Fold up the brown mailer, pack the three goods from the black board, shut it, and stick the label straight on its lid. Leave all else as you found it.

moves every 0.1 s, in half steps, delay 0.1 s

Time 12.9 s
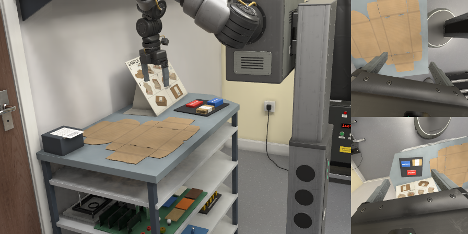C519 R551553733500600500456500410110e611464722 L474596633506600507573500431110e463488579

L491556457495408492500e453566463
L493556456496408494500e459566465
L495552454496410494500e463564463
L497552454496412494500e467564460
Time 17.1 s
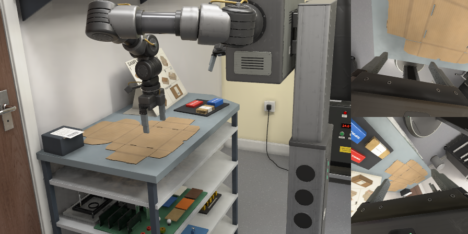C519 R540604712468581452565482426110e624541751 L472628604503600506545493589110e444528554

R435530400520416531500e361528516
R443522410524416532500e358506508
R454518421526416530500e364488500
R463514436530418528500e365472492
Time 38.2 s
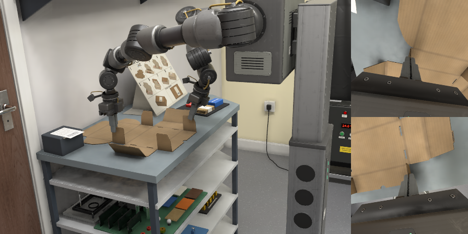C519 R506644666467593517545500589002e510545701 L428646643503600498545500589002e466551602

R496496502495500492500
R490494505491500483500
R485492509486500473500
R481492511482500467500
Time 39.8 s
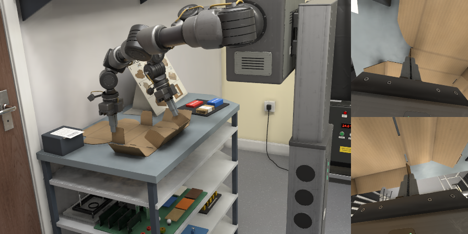C519 R491642674538590480545501589003e513543706 L428646643502600498545501589002e466551602

R467538516509500517500
R471540514510500521500
R475540512512500523500e507508512
R479540510512502525500 L502502500
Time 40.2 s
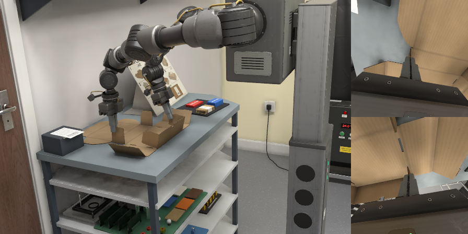C519 R485647677530594485545500589003e512545704 L428646643502600498545501589002e466551602

R484534507512502525500 L506500498504502506500
R490528505510502523500 L510496495509502515500
L516494493514502525500
R498516500505500508500 L519492491518502531500
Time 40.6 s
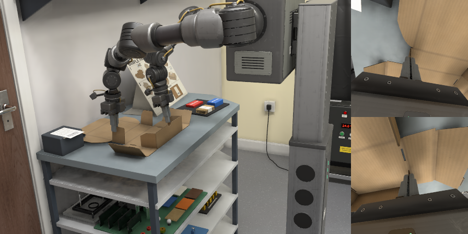C519 R483651678518598490545501589002e514545707 L429645643494600501545502589002e461548596

L523494490521502535500
L525496488523502536500
L525500488523502536500
L527502488521502537500
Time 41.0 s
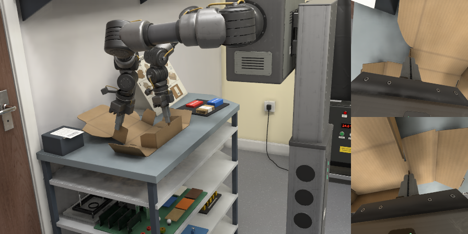C519 R483651678517598491545500589002e514545708 L432642641468594515545501589002e452544581

L527506488519502537500
L527510488519502537500
L527512488518502533500
R500514500502502504500 L529516488514502525500
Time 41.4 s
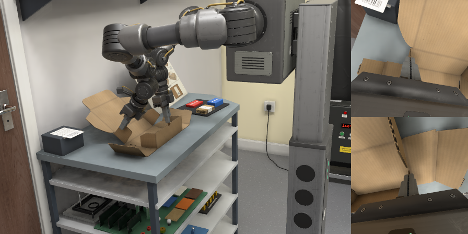C519 R482651678517598491545500589002e514545708 L437641639444578528545501589002e450547576

L529518486
L531522486498502494500
L533526486491502481500
L535530485488502475500e498496498
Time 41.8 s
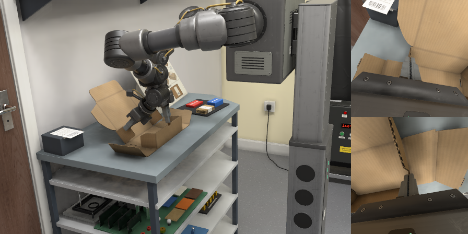C519 R483651678517598491545500589002e514545708 L441641636436570532545500589003e451552576

L533530486486502473500
R500512500 L531532486486502473500
R500506500503502508500 L527532488486502473500
R500498498505502510528 L525534488486502473500
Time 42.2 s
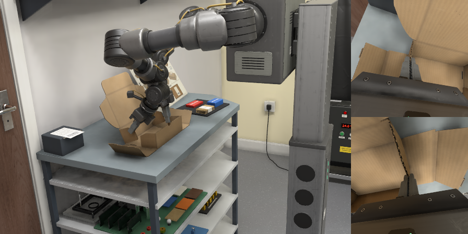C519 R483651678517598491545500589002e514545708 L446644634445579527544500590003e451551576

R500494498505500512500 L521534490488502475500
R500490498505502512531 L520532493488502475500
R504478500505506510500 L514526495
R508462497504514506513
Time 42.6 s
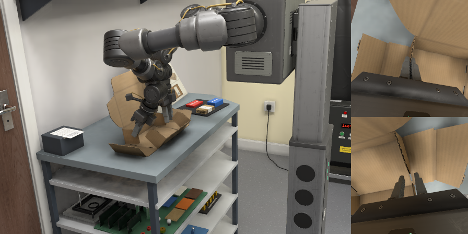C519 R483649678509599495546501589032e516544711 L449647632456587522545500589003e450551575

R516442493506524506500 L506516500497502492500
R523428490506538506505 L504514500
R523438490506552506500
R520464493504564504505e511482517
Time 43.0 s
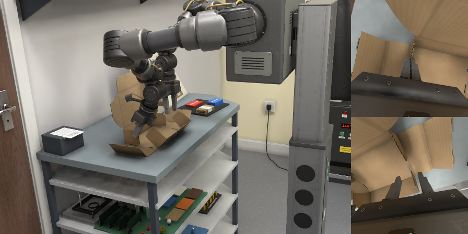C519 R487637676504600498562500578044e518537716 L450648632457588521545500589002e450551575

R514490493502572502500e507500510 Le500506496
R512502495502576500505
R512508495502578500500
R512504495502578500504
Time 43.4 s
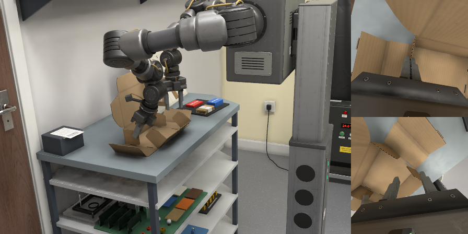C519 R490634675501600499592499539054e521536719 L450648632457588521545500589002e450551575

R512504497502580500500
R512506495500578500504
R510506497500576500500
R508506497500570500500e502508502
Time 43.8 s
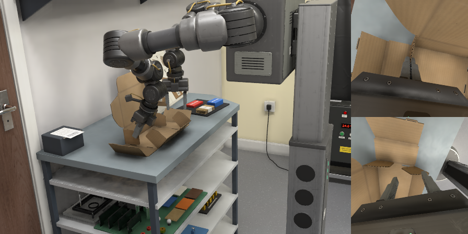C519 R492635673500600499599500487062e522540720 L450648632457588521545500589002e450551575

R506504498502552500500e498504496
R504502498502534500500
R502502498500516500500
R498502502500506500503
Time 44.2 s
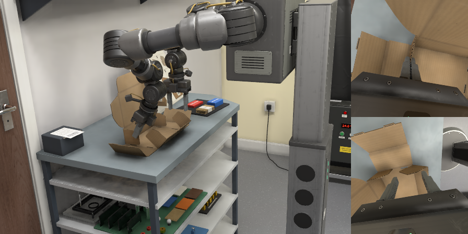C519 R494635673500600500590500456062e522541720 L450648632457588521545500589002e450551575

R498502502
hold
hold
hold
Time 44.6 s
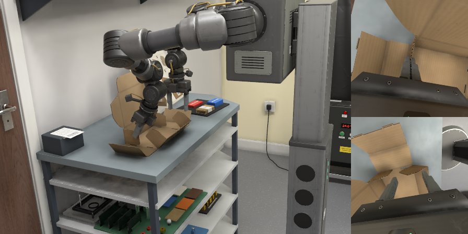C519 R494635673500600500589500455065e522542720 L450648632457588521545500589002e450551575

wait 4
R496502502
hold
hold
hold
R493512509500498500500 L502514500
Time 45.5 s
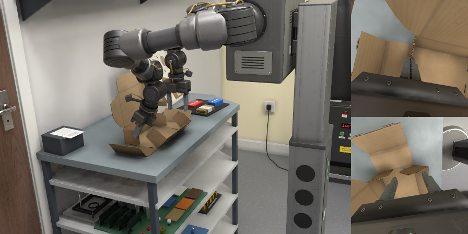C519 R493635673500600500589500455065e522542720 L450648632457588521545500589002e450551575

R487520515500496500500 L504516500
R487524515 L504518500
R487518511 L504518500
R483512509 L504518500
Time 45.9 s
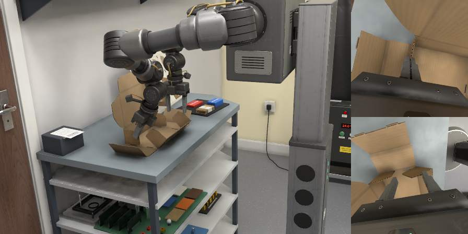C519 R492639675500600500590500456065e522543720 L450648632457588521545500589002e450552574

R475508512 L504518500
R471510514
R471514514500500500500
R471516516
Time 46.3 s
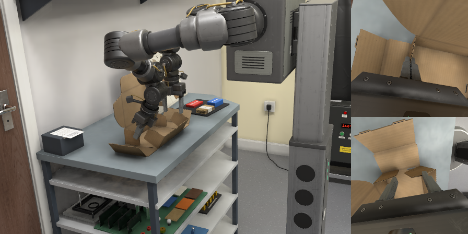C519 R488639677500600500590500456065e522544719 L451649631457588521545500589002e451552575

R473518514
R477522514
R479522512
R485524509
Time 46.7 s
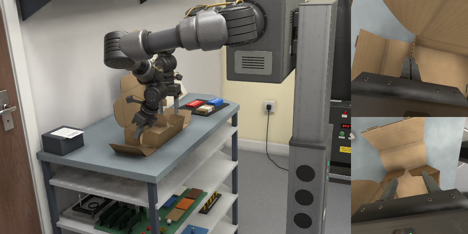C519 R483641679500600500590500456065e521544718 L451649631457588521545500589002e451552574

R488522507500500502491
R494520504
hold
hold
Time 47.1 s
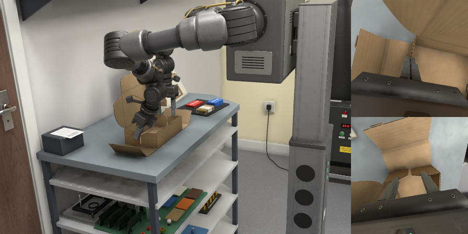C519 R480642680500600499590500456056e520546717 L451649631457588521545500589002e451552574

hold
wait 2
L500506502498500498500
L500502502500500500524
L500500502
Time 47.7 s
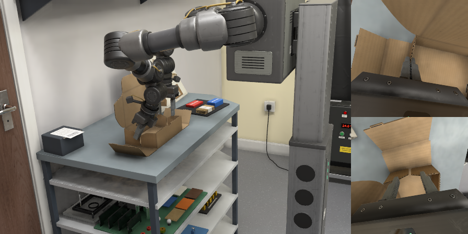C519 R480642681499600500590501456055e520546717 L451649631457588521545500589002e451552575

R500510502 L500496500500502498525
L504482498495500490500
L503466492491498483503
L499446480486498469500
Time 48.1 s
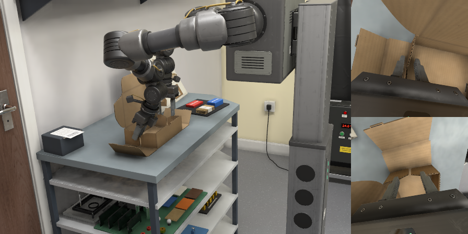C519 R480642681499600500590501456056e520546717 L451648631459589521545500589027e450551574

L489438463483498461482
L467448436485498459500
L446472414489500463492e477464403
L430492397494500468500e480478393
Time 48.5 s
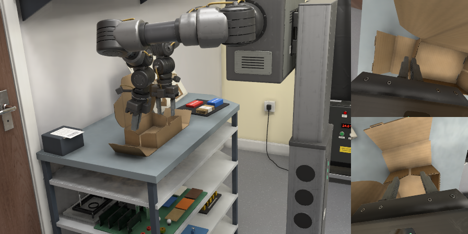C519 R480642681499600500590501456055e520546717 L450637624480597511544499590008e447541566

L428504393496502472500e487488401
L441524404496502478500
R502510500500500498500 L450540423497500484500
L470570450495500490500
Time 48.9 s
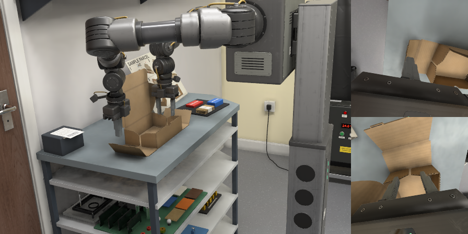C519 R480642681499600500590501456056e521546717 L437637605499600508544493590000e444538547

L484582479
L498572498
L500546504
L500520504
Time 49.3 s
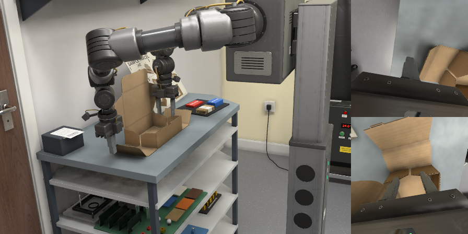C519 R480642681499600500590501456055e520546717 L433651598503600506544493590000e444547546

hold
hold
hold
hold
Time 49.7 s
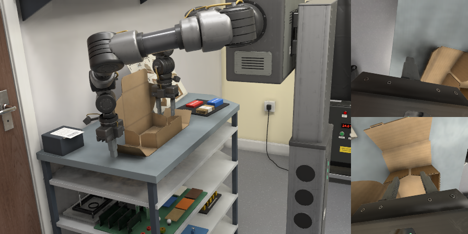C519 R480642681499600500590501456055e520546717 L433654598503600506544493590000e445549546

hold
L498500502
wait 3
L503512516
L508522527
L512524533
L512518529
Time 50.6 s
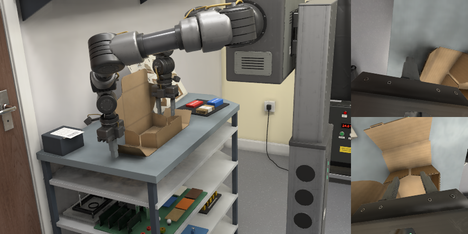C519 R480642681499600500590501456055e520546717 L434656601503600506544493590000e445551549

L510512523
L510506523
L508502522
L510502521500502500500
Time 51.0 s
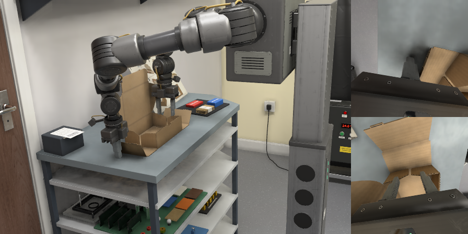C519 R480642681499600500590501456055e520546717 L436658606503600506543493590000e446553554

L512502525
L512500531
L512500531
L512500527
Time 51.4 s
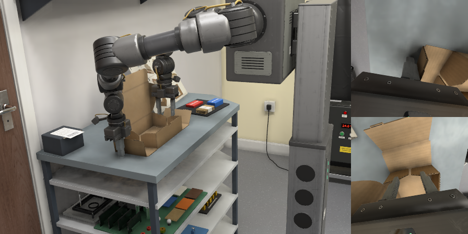C519 R480642681499600500590501456055e520546717 L438658611503600506544493589000e446554557

L507492518
L505484512
L505476510
L505472512
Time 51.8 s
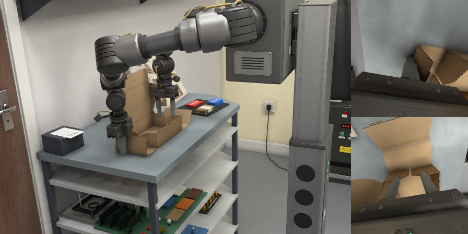C519 R480642680499600500590501456055e520546717 L440657613503600506544494590000e447553560

L507466516e496472504
L507466518504500502500
L509466519511500511500
L510468521522498522500
